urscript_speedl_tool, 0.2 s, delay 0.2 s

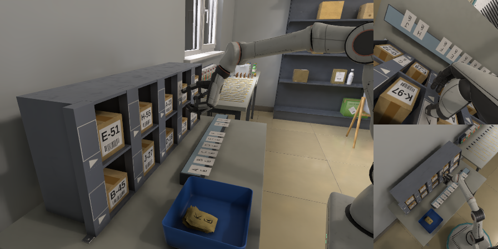R 11 264 999, -89 32 32, 28 95 -15, 48, tips 20 23 179, 34 93 178, 9 93 178, -14 57 94, -30 56 85. Base. Camera 485, 0 36 93, 100 -1 0

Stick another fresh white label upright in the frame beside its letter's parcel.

speedl(in_tool([-0.063, 0.013, -0.010, 0.00, 0.00, 0.00]), a=5)
rq_move(190)
set_thumb([0.003, 0.028, -0.002])
set_index([0.000, 0.000, 0.000])
set_middle([0.000, 0.000, 0.000])
set_ring([0.000, 0.000, 0.000])
set_little([0.000, 0.000, 0.000])
set_base([0.000, 0.001, 0.00])
